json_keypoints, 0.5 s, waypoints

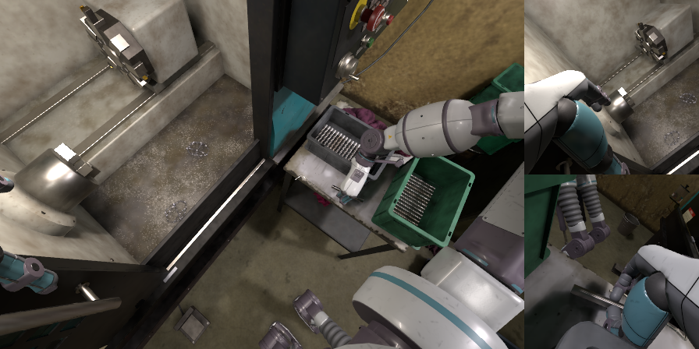R 352 -480 15, 0 0 -100, -20 98 0, 0, tips 24 43 133, 27 71 135, 8 54 83. L 585 139 646, 0 0 -100, -100 0 0, 119, tips 21 14 152, 30 -130 154, 6 -130 154. Camera 359 -36 927, 28 -26 -92, -68 -73 0
{"right": {"points": [351.3, -479.5, 135.4, 353.6, -489.7, 15.4, 349.6, -470.1, 15.4], "thumb": [23.9, 43.3, 132.9], "index": [27.0, 71.1, 135.1], "middle": [8.5, 53.9, 83.4]}, "left": {"points": [585.1, 139.4, 766.0, 515.6, 139.3, 646.1, 654.6, 139.3, 646.0], "thumb": [21.5, 13.7, 151.9], "index": [29.9, -129.6, 153.6], "middle": [5.8, -130.1, 154.5]}}

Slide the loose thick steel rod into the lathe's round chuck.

{"right": {"points": [349.2, -468.0, 172.9, 351.3, -477.9, 52.9, 347.4, -458.3, 52.9], "thumb": [25.1, 51.8, 129.4], "index": [29.0, 61.9, 130.7], "middle": [8.5, 55.9, 79.0]}, "left": {"points": [585.0, 139.8, 766.0, 515.4, 139.6, 646.0, 654.4, 139.8, 645.9]}}
